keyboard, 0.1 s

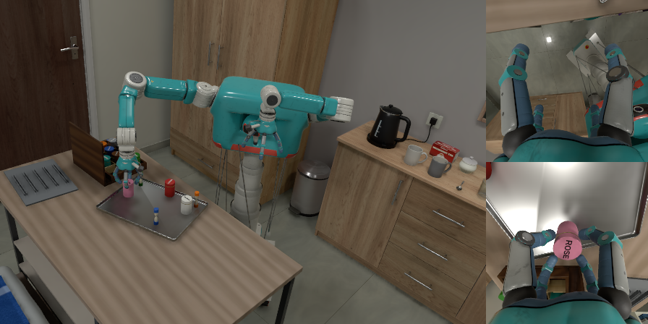R -363 999 1412, 0 100 0, -100 0 -7, 49, tips 0 -31 123, 32 0 123, 0 31 123, -32 0 123. L 165 763 1391, 0 100 0, -99 0 10, 126, tips 0 73 123, 73 0 123, 0 -73 123, -73 0 123. Base. Camera 1071, 6 51 86, 99 -12 0

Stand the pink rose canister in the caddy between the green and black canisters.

R> f2 x8 thumb 0 2 0 index -2 0 0 middle 0 -2 0 ring 2 0 0
